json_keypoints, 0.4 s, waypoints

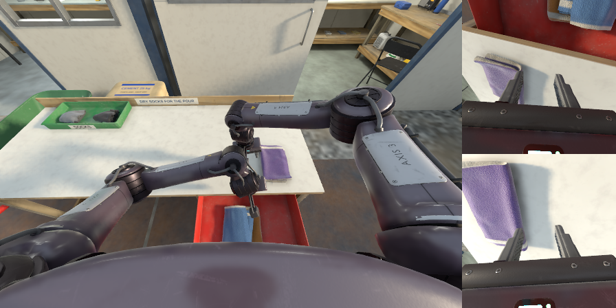R 537 -90 917, 18 -25 -95, -1 97 -25, 48. L 385 -92 916, 34 -26 -90, -1 96 -28, 48. Base. Head 0 54. Camera 129 0 1507, 58 0 -82, 0 -100 0
{"right": {"points": [516.2, -60.3, 1030.9, 537.7, -123.1, 925.3, 536.8, -57.1, 907.9]}, "left": {"points": [344.4, -60.9, 1024.8, 385.2, -59.4, 907.0, 385.6, -124.3, 925.7]}, "base": [0.0, 0.0, 0.000], "head": [-0.001, 0.948]}

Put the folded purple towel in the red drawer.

{"right": {"points": [517.0, -61.7, 1030.5, 538.4, -124.5, 924.9, 537.5, -58.4, 907.5]}, "left": {"points": [344.8, -62.3, 1024.3, 385.5, -60.8, 906.5, 386.0, -125.8, 925.2]}, "base": [67.9, -60.3, 0.002]}
